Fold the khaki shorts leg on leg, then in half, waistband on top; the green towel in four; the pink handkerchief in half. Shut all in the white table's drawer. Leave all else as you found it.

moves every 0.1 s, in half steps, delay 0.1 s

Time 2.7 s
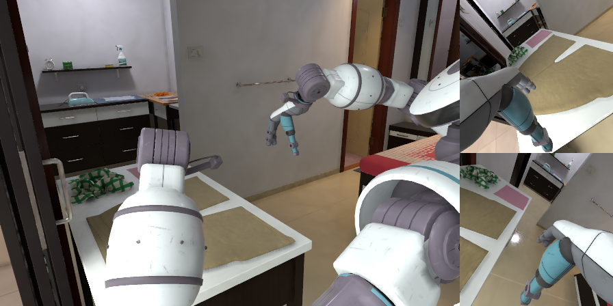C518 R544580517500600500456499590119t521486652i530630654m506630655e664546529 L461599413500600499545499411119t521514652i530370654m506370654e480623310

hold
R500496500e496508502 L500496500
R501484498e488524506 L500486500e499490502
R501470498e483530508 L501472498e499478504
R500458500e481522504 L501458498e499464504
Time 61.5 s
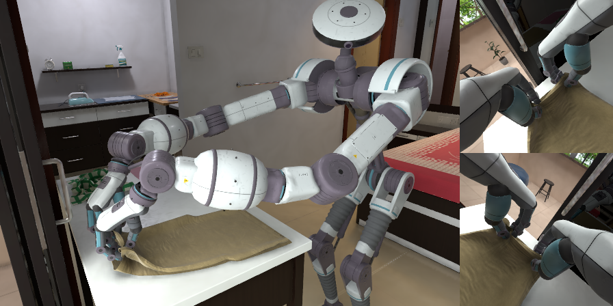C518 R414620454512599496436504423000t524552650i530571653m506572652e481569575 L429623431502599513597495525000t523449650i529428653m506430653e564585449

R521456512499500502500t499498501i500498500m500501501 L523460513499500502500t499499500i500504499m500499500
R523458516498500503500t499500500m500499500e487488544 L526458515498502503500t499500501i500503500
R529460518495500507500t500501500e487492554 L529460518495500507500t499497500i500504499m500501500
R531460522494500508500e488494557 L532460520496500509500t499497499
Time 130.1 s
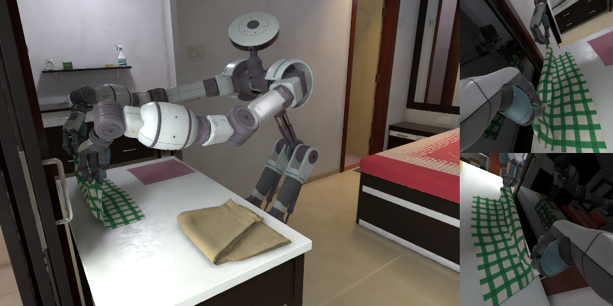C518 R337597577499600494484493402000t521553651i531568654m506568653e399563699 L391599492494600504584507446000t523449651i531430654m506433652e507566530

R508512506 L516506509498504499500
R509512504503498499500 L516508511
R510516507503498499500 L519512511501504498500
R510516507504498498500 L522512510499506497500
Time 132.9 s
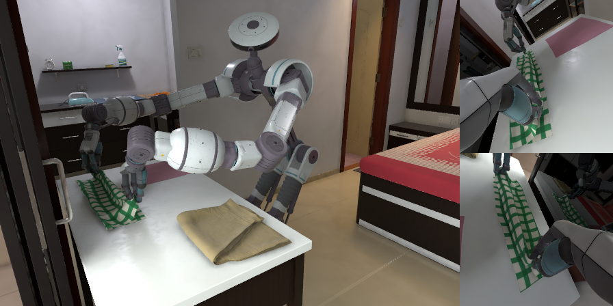C518 R348621585501600507487507401000t521553651i531568654m506568653e400572707 L417623506500600500569500427000t523449651i531430654m506433652e532589525

R495524497 L498524499
R495520497 L498520499
R497516498 L500518500
R497514498 L500514500500502500500
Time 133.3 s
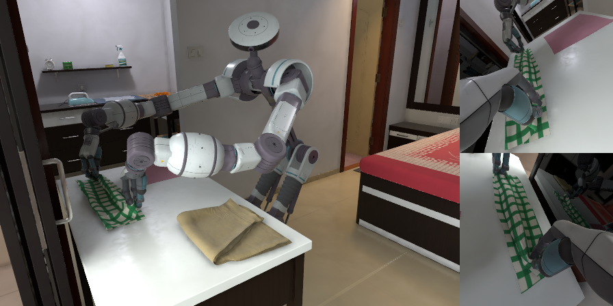C518 R347625584501600507487507401000t521553651i531568654m506568653e400573705 L416627505500600500568500427000t523449651i531430654m506433652e531590526

R497508498 L500508500
R498508499 L498504499
hold
L500502500
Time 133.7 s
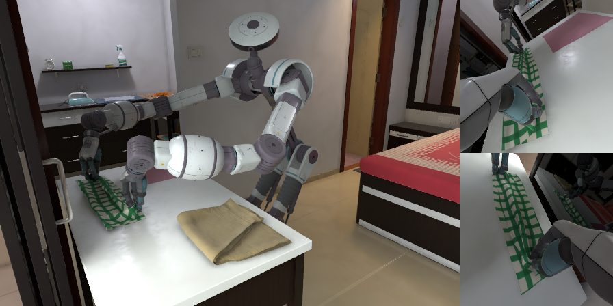C518 R347627584501600507487507401000t521553651i531568654m506568653e401574705 L416629506500600500567500426000t523449651i531430654m506433652e531591526

hold
hold
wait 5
R502498501 L500498500
R503494502 L502496501
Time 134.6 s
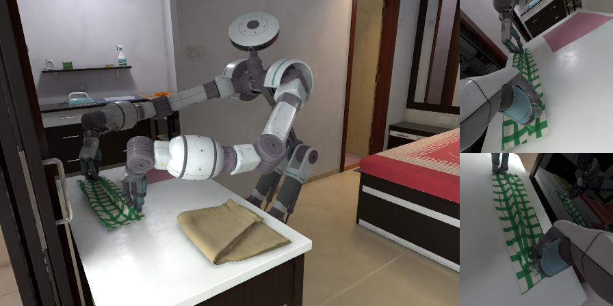C518 R347628584501600507487507401000t521553651i531568654m506568653e401574705 L416630506500600500567500426000t523449651i531430654m506433652e531591526

R504490505 L504490501e509494494
R505486506497500501500 L506488502e510494492
R508486506 L506486502e509494494
R510488507497498501500 L507490505
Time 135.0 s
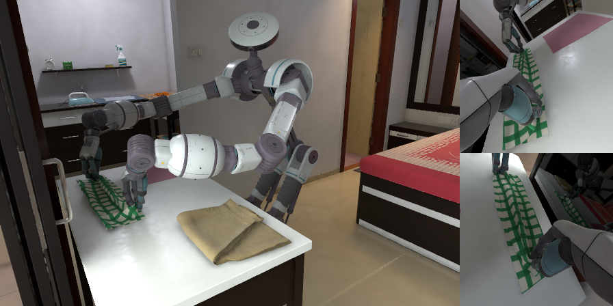C518 R347626585501600506487507401000t521553651i531568654m506568653e400574706 L417628506500600500568500426000t523449651i531430654m506433652e532590525

R507490507497498501500 L505492503
R505494506497500501500 L503496502
R503496502497500501500
R502500501497500501500
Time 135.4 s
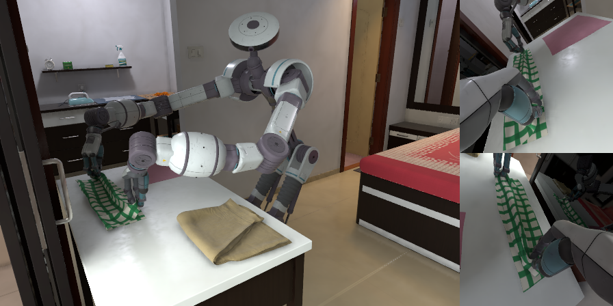C518 R349624586500600504487504401000t521553651i531568654m506568653e400574710 L418626506500600500567500426000t523449651i531430654m506433652e533590525

R500504500497500501500 L500502500
R500506500497500501500 L500506500
R498508499497500501500 L500510500
R497512501497500501500 L500512500
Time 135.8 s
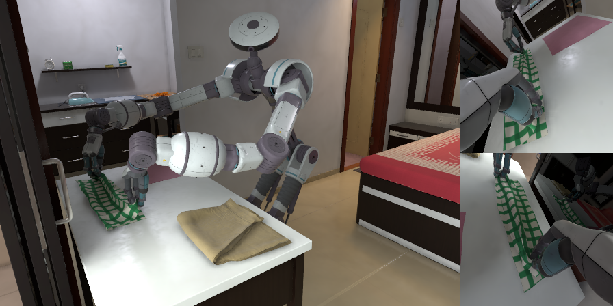C518 R349624586500600503487503401000t521553651i531568654m506568653e401575711 L418627506500600500567500426000t523449651i531430654m506433652e533590525

R497516501497500501500 L500512500
R499516502497500501500 L500514500
R500512500 L500510500
R500508500 L500508500
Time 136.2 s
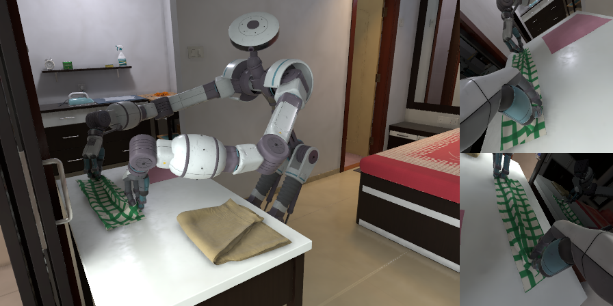C518 R349627586500600501487501401000t521553651i531568654m506568653e401577711 L418629506500600500567500426000t523449651i531430654m506433652e533591525

R498504499
hold
hold
hold
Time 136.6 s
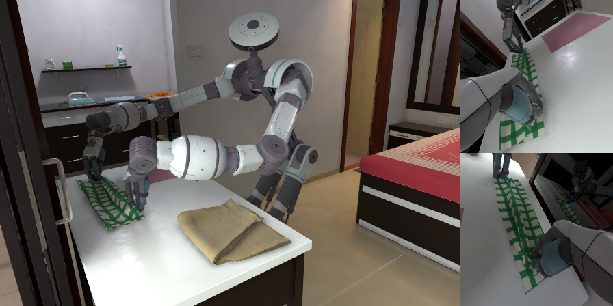C518 R349628586500600500487500401000t521553651i531568654m506568653e401577711 L418630506500600500567500426000t523449651i531430654m506433652e533591525

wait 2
L501500498
R501500503t504521491i498485494m501494497 L502500497t500488496i499510497m500501500
R501500506498500499500t502506498i498494498m500498499 L502500497t499499499i499503499m500497501
Rt501490502i499505501m500505501 L504502498t498509502i499496501m500493503
R499502504t501492502i499502501m500503501 L504502498t498508502i499497501m500495502
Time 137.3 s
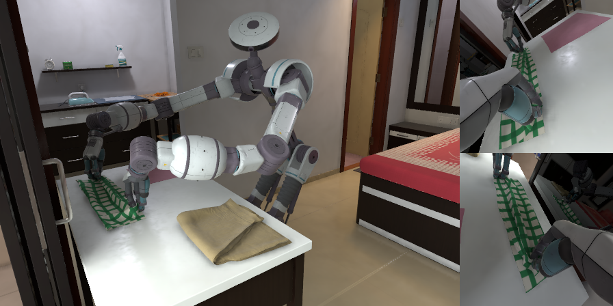C518 R349628586500600500487500401000t520553651i530569654m506569653e401577712 L418630506500600500567500426000t522450651i530430654m506431653e533591525

R501500503t501488502i500506500m500506501 L503500495t499512502i500493501m500493501
R501500503t500495501i500502500m500502501 Lt500504501i500498500m500498500
R501500503t500495500i500506500m500504500 L502500497t500505500i500496500m500496500
R501502503t500499500i500502500m500501500 L504500498t501500500i500499500m500499500
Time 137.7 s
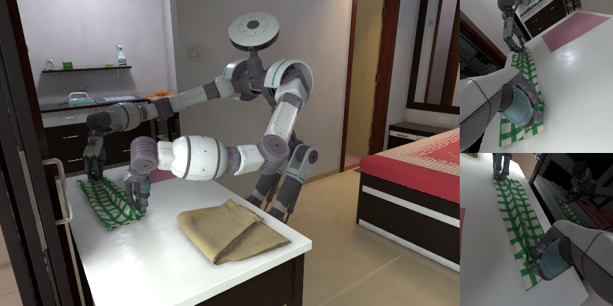C518 R349628587500600500487500401011t521542653i530573654m506574655e401578713 L419630505500600500567500426015t521460653i530425655m506425654e534591525

R502502504t500496500i500504500m500504500 Lt500503500i500496500m500496500
R502500504t500499500i500501500m500501500 L502500497t500501500i500499500m500499500
R501500506t500496500i500505500m500504500 Lt500504500i500496500m500496500
Rt500499500i500501500m500501500 L502500497499498502500t500501500i500499500m500499500
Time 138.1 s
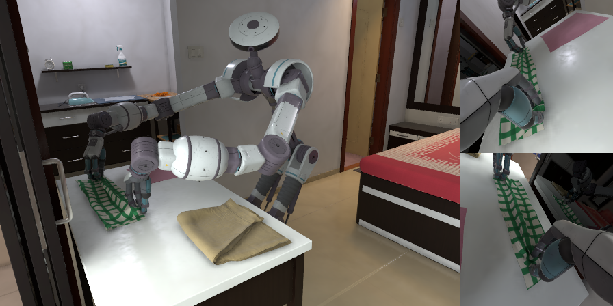C518 R349628588500600500487500401017t521539653i530577654m506576654e401578714 L419630505500600500567500426020t521462653i530422655m506422654e534591525

R501500503t500496500i500504500m500504500 Lt500504500i500496500m500496500
R501500503t500499500i500501500m500501500 L502500497t500501500i500499500m500499500
R502498504t500495500i500504500m500505500 L501498498t500504500i500496500m500496500
R501496506t500499500i500501500m500501500 L501496498t500501500i500499500m500499500
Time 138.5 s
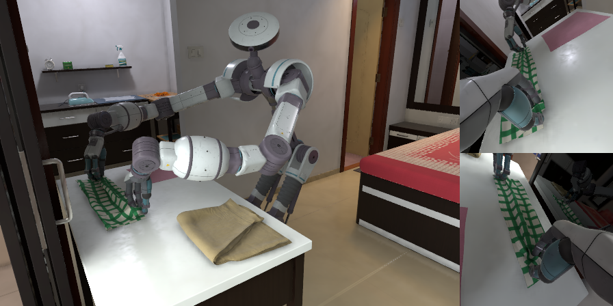C518 R349628588500600500487500401023t521537653i530580654m506579654e401578714 L420630504499600499568500427026t521465653i530419655m506419654e535592525

R501488506t500496500i500504500m500504500 L501488498t500504500i500496500m500496500
R499480504t500499500i500501500m500501500 L501480498t500501500i500499500m500499500
R501472503t500495500i500504500m500505500 L501472498t500504500i500496500m500496500
R501466503t500499500i500501500m500501500e494480505 L503466499t500501500i500499500m500499500
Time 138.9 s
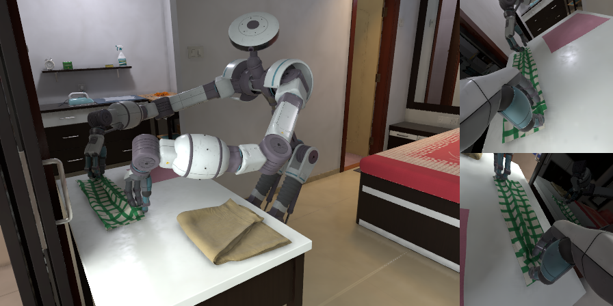C518 R349625589500600500487500401029t521534653i530583654m506583654e401577716 L420627504499600499568500427031t521468653i530416655m506416654e535591524

R502462504t501496500i500504500m500504500e493476507 L501462498t500504500i500496500m500496500
R502460504t501499500i500501500m500501500 L501462498t500501500i500499500m499500500
R503468502t500495500i500504500m500504500 L500470500t501504500i500497500m500497500
R499478502t500493500i500506500m500507500 L500480500t501507500i500494500m500494500
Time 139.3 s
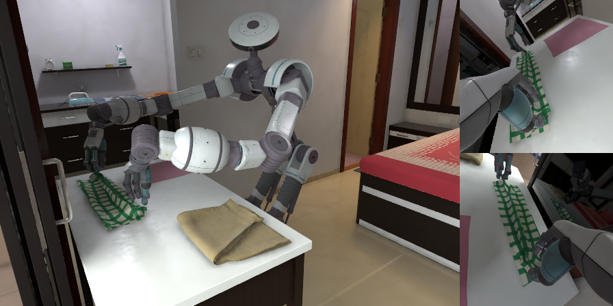C518 R350618590500600500487500401035t522530653i530586654m506586654e400573717 L420620504499600499568500427037t521470653i530413655m506413654e535588523

R499490502t500493500i500507500 L500490500
hold
Ri500502500 Lt500502500
hold
hold
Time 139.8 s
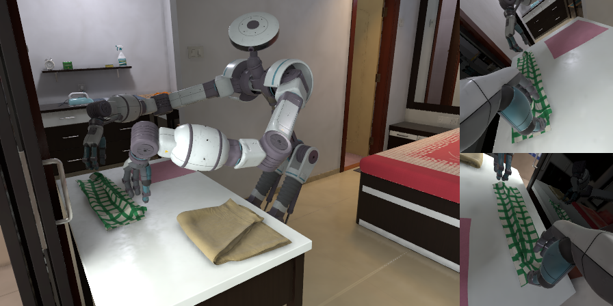C518 R350615590500600500487500401049t521523653i530593654m506593654e400572717 L420618504499600499568500427050t522477653i530407655m506407654e535587523

R502500497500502500500 L499498502
R502500494500504500500 L496498502500496500500
R504500491500506500500 L492498504502490501500
R506500487500508500500 L488500506502484501500m500499500
R509500480500512500500 L486498510500480500500
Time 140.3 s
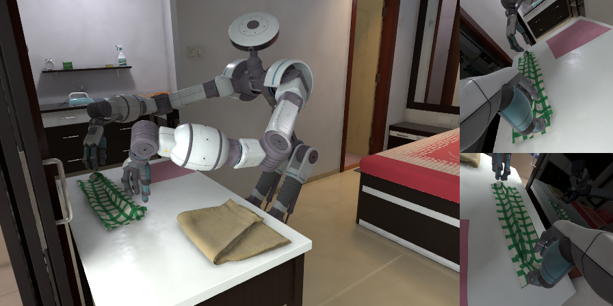C518 R350615589500600500485500401049t521523653i530593654m506593654e400572717 L419618504499600500570500429050t522477653i530407655m506407654e535588523

R511500476499514502500 L482498512500474500500t500501500i500499500
R514500473499518502500 L478498514500470500500
R514500473500520500500 L478498514502466501500
R513500470500520500500 L477496516502466501500e516508499
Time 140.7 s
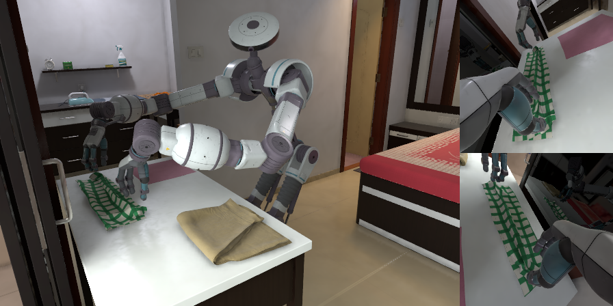C518 R352616585500600499475499403049t521523653i530593654m506593654e400572715 L416617506499600500582500442051t522478653i530406655m506406655e537590523

R512500472500520500500 L478498514502464501500t500501500i500499500m500499500
R511500474499520502500 L478500514500464500500
R510500475499520502500 L479500512500464500500t500501500
R511500476500520500500 L481498514500464500500
